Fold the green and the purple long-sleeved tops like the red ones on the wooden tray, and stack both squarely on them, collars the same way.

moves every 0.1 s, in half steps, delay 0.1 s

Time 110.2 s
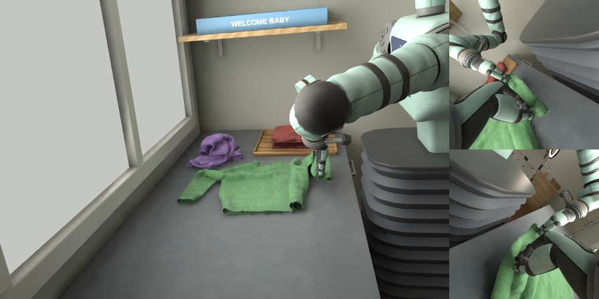C519 R564608545500600500497500400000t512530605i519539605m506540606e612585615 L558609507500600500473500404000t512466605i514454606m504456606e538541417

R536518496500496500500 L531518497500506500500
R531520497500496500500e533514491 L529520496500504500500
R527522495501496498500 L525520497500504500500
R523520496500496500500 L520518497
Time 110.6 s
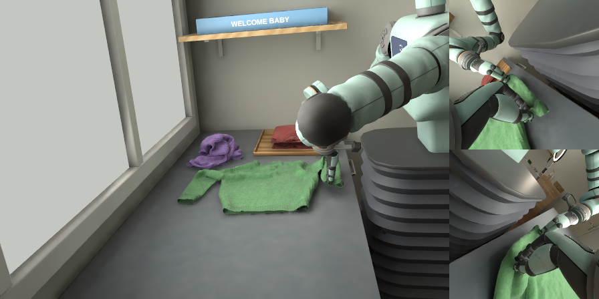C519 R570612544500600500500500400000t512530605i519539605m506540606e619588615 L563613506500600500469500405000t512466605i514454606m504456606e539546417

R516512497 L513512499500502500500
R509506499 L509508499
hold
hold
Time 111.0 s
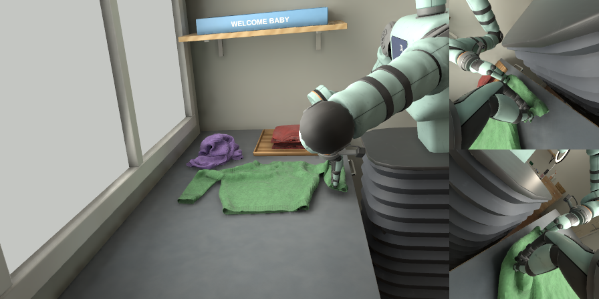C519 R574616544500600500502500400000t512530605i519539605m506540606e624589614 L566617506500600500468500405000t512466605i514454606m504456606e540550417

hold
R500496500 L501494498
R498492499 L498492499
R496486500 L496488500
R491482501500502500500 L494484500500498500500
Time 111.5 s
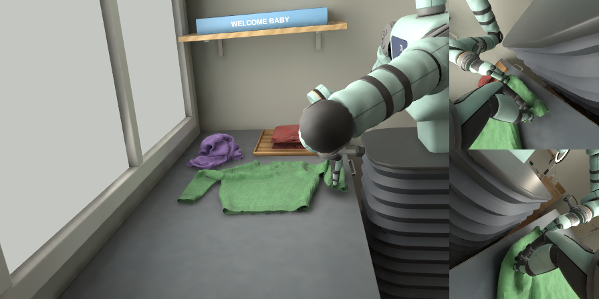C519 R573615544500600500502500400000t512530605i519539605m506540606e623589614 L566616506500600500468500405000t512466605i514454606m504456606e540549417

R487478501500504500500 L489478500500496500500
R482476502500504500500 L484476503500496500500
R478476502500504500500 L481476504500496500500
R475478503500504500500e472494500 L478478502500496500500
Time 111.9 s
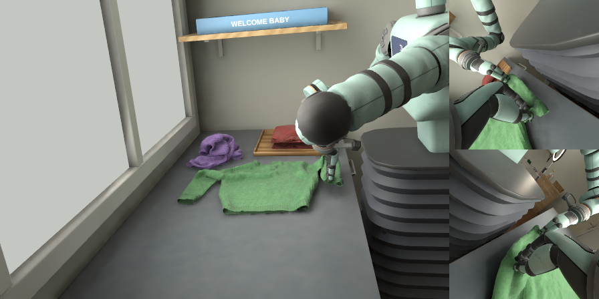C519 R570611544500600500499500400000t512530605i519539605m506540606e619587615 L563612506500600500470500405000t512466605i514454606m504456606e539545417

R473478503500504500500e474496496 L476480502500496500500
R470480501500506500500 L473482503500494500500
R467482502500506500500 L471484504500494500500
R467482502499506502500 L471486504500494500500
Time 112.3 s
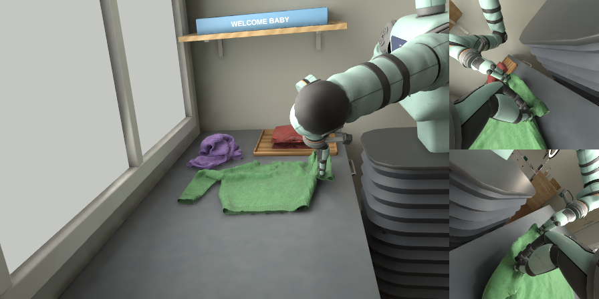C519 R563607545500600500495500400000t512530605i519539605m506540606e612585615 L556608507500600500474500403000t512466605i514454606m504456606e538541417

R466484504499506502500 L469486503500494500500
R466486504500506500500 L469488503499494502500
R467490502500506500500 L469490503499492502500
R467492502499508502500 L469492503502494501500
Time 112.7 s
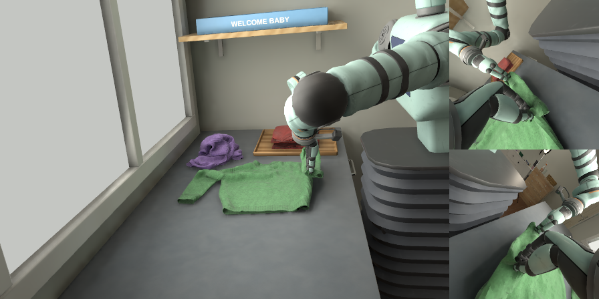C519 R555604546500600500491500400000t512530605i519539605m506540606e606583615 L549606508500600499479499402000t512466605i514454606m504456606e537537417

R466496504501508503500 L469496503502494501500
R468500505502506501500e482504487 L471500502500494500500
R467504502500506500500 L471506502500494500500
R467508502500508500500 L471510502499494502500
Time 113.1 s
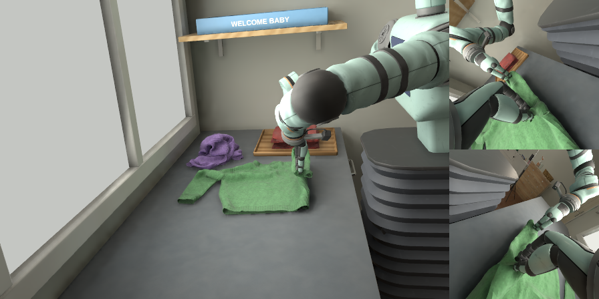C519 R547604547500600500486500401000t512530605i519539605m506540606e602583613 L542606508500600500483500401000t512466605i514454606m504456606e537536418

R469510503499508502500 L471510502499492502500
R469512503499508502500 L474512501500492500500
R469514503502508501500 L476514502500494500500
R471516502502506501500 L476514502500496500500
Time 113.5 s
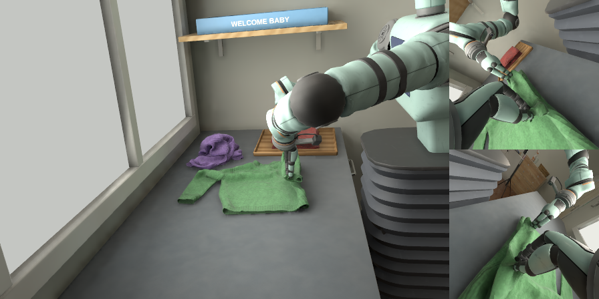C519 R539607547500600500480500402000t512530605i519539605m506540606e599584610 L535609509500600500488500401000t512466605i514454606m504456606e537538418

R474518501499506502500 L477514500500496500500
R476518502499506502500 L478514500501496503500
R478518502500506500500 L480514501501496503500
R480518501500504500500 L483514500500496500500
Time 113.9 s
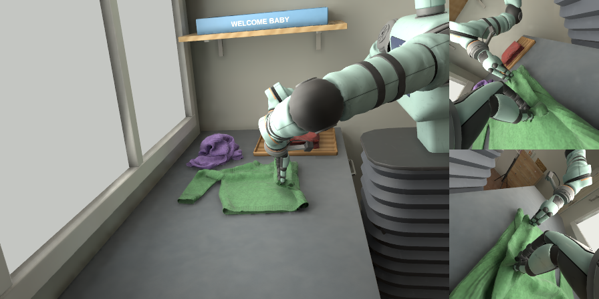C519 R534611548500600500476500403000t512530605i519539605m506540606e597585607 L530612509500600500491500400000t512466605i514454606m504456606e537540420

R483516500501504503500 L487512499
R487514499e498510482 L492508499
R494508500500502500500 L496504500
R497504501 L498502499499498502500
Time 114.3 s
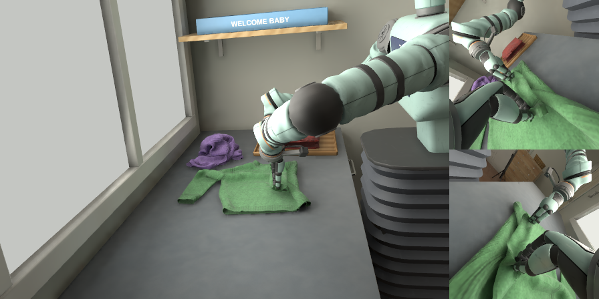C519 R529616548500600500473500404000t512530605i519539605m506540606e596587604 L527616509500600500493500400000t512466605i514454606m504456606e537542421

hold
L503498499500500500500
hold
hold
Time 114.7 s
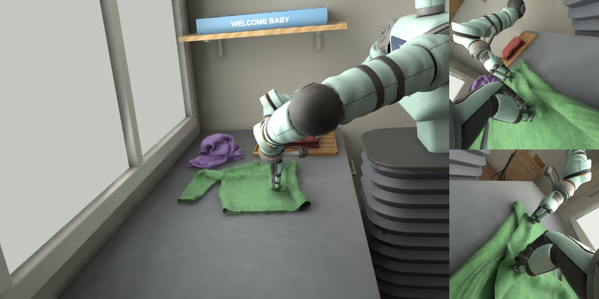C519 R529617548500600500473500404000t512530605i519539605m506540606e596587603 L526616509500600500493500400000t512466605i514454606m504456606e537542421

R500498500 L500500500
R498502499 L498504499
R496504499 L496506499
R494504500 L494508500
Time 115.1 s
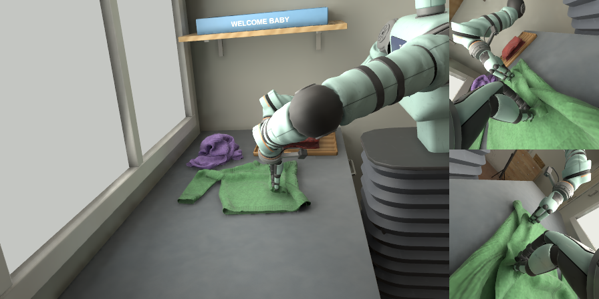C519 R528617548500600500473500404000t512530605i519539605m506540606e596587603 L526617509500600500493500400000t512466605i514454606m504456606e537543421

R494506500 L494508500
R494506500 L494508498
R496506500 L494510498
R496506500 L494508498
